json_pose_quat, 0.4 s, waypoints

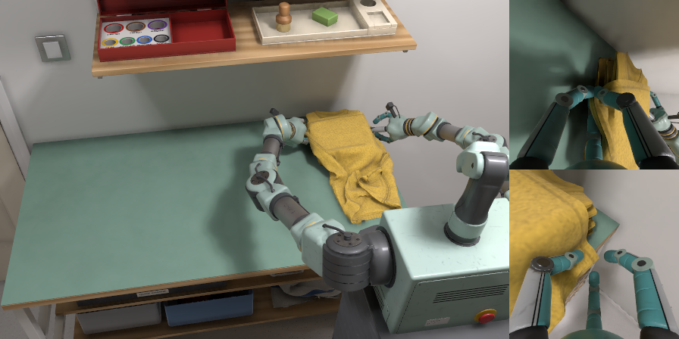R 811 -141 786, 68 47 -56, 38 -88 -28, 36, tips 0 -27 147, 22 13 147, -22 13 147. L 783 131 820, 59 -51 -62, 52 -34 78, 0, tips 0 6 147, 5 -2 147, -8 -6 148. Base. Camera -551 503 1993, 70 -11 -70, -14 -99 1
{"right": {"position": [0.811, -0.141, 0.786], "rotation": [0.214, -0.875, -0.117, -0.419], "gripper": 0.036, "thumb": [0.000, -0.027, 0.147], "index": [0.022, 0.013, 0.147], "middle": [-0.022, 0.013, 0.147]}, "left": {"position": [0.783, 0.131, 0.820], "rotation": [0.403, 0.803, 0.408, 0.163], "gripper": 0.000, "thumb": [0.000, 0.006, 0.147], "index": [0.005, -0.002, 0.147], "middle": [-0.008, -0.006, 0.148]}, "base": [0.000, 0.000, 0.000]}

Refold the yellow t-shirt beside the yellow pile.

{"right": {"position": [0.807, -0.135, 0.789], "rotation": [0.212, -0.875, -0.117, -0.419], "gripper": 0.019, "thumb": [0.000, -0.018, 0.147], "index": [0.014, 0.008, 0.147], "middle": [-0.014, 0.008, 0.147]}, "left": {"position": [0.783, 0.130, 0.820], "gripper": 0.038, "thumb": [0.000, -0.021, 0.128], "index": [-0.026, 0.015, 0.118], "middle": [0.026, 0.015, 0.118]}}
